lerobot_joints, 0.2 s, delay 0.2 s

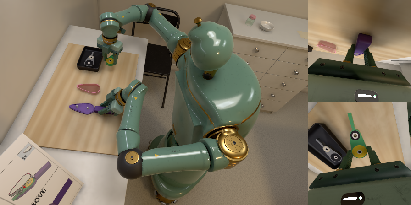R joints 111 72 -82 118 -126 125 126, 450 -344 75, 0 0 -100, -83 55 0, 45. L joints 102 4 -93 111 80 -111 129, 506 -83 28, 65 -16 -74, 25 97 0, 27. Torso joints 195. Base. Camera 499 437 791, -24 -56 -79, -97 20 16
{"right_j1.pos": 110.7, "right_j2.pos": 72.2, "right_j3.pos": -82.3, "right_j4.pos": 118.3, "right_j5.pos": -126.4, "right_j6.pos": 125.4, "right_j7.pos": 126.4, "right_grip.pos": 41, "left_j1.pos": 101.8, "left_j2.pos": 4.1, "left_j3.pos": -92.6, "left_j4.pos": 111.1, "left_j5.pos": 79.7, "left_j6.pos": -110.9, "left_j7.pos": 128.8, "left_grip.pos": 25, "t1.pos": 195.1, "forward.pos": 0.0, "left.pos": 0.0, "turn_left.pos": 0.0}

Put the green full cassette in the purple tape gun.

{"right_j1.pos": 112.0, "right_j2.pos": 64.4, "right_j3.pos": -83.3, "right_j4.pos": 114.3, "right_j5.pos": -125.6, "right_j6.pos": 125.0, "right_j7.pos": 113.7, "right_grip.pos": 32, "left_j1.pos": 101.8, "left_j2.pos": 4.1, "left_j3.pos": -92.6, "left_j4.pos": 111.0, "left_j5.pos": 79.7, "left_j6.pos": -110.9, "left_j7.pos": 128.7, "left_grip.pos": 0, "t1.pos": 195.1, "forward.pos": 0.2, "left.pos": 0.1, "turn_left.pos": 0.0}
